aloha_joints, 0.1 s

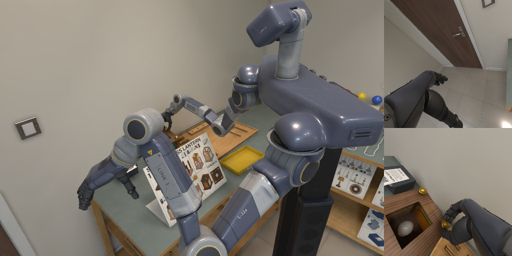R joints 68 43 -23 59 26 -64 -17, 450 -653 210, 0 0 -100, 85 -53 -1, 18, tips 14 30 124, 24 64 125, 7 62 124, -10 40 60, -21 40 54. L joints 28 69 -32 98 36 -115 25, 535 210 505, 0 0 -100, -100 0 0, 96, tips 15 12 123, 21 -106 124, 4 -106 125, -13 -107 122, -28 -104 102. Torso joints 721. Base. Camera 338 689 963, -3 -87 -49, -100 6 -4
[0.489, 1.203, -0.559, 1.710, 0.630, -2.010, 0.436, 1.00, 0.015, 0.012, 0.123, 0.021, -0.106, 0.124, 0.004, -0.106, 0.125, -0.013, -0.107, 0.122, -0.028, -0.104, 0.102, 1.187, 0.754, -0.405, 1.031, 0.459, -1.120, -0.302, 0.19, 0.014, 0.030, 0.124, 0.024, 0.064, 0.125, 0.007, 0.062, 0.124, -0.010, 0.040, 0.060, -0.021, 0.040, 0.054, 0.721, 0.000, 0.000, 0.000]

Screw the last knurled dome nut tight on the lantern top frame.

[0.489, 1.202, -0.560, 1.709, 0.630, -2.009, 0.436, 1.00, 0.015, 0.012, 0.123, 0.021, -0.106, 0.124, 0.004, -0.106, 0.125, -0.013, -0.107, 0.122, -0.028, -0.104, 0.102, 1.121, 0.712, -0.395, 1.098, 0.183, -1.127, 0.127, 0.03, 0.017, 0.041, 0.122, 0.023, 0.059, 0.124, 0.006, 0.059, 0.123, -0.010, 0.041, 0.057, -0.021, 0.041, 0.052, 0.721, 0.000, 0.000, 0.000]
